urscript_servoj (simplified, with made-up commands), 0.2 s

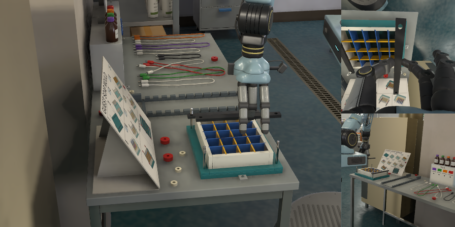R joints -23 38 32 111 -32 37 -24, 482 473 1068, 4 5 -100, -16 99 4, 13, tips 0 -20 175, 30 97 176, 0 17 177, -30 94 176. Torso joints 665. Base. Camera 571 1829 1736, 9 -89 -44, -100 -9 -2
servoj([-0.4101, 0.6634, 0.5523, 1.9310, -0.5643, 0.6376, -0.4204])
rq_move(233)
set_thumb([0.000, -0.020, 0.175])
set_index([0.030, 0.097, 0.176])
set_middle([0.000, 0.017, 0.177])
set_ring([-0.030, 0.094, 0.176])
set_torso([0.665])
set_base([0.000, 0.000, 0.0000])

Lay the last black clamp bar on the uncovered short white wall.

servoj([-0.4702, 0.7295, 0.5126, 1.9290, -0.6163, 0.5678, -0.3934])
rq_move(255)
set_thumb([0.000, 0.003, 0.164])
set_middle([0.000, -0.016, 0.160])
set_base([0.000, 0.000, 0.0001])
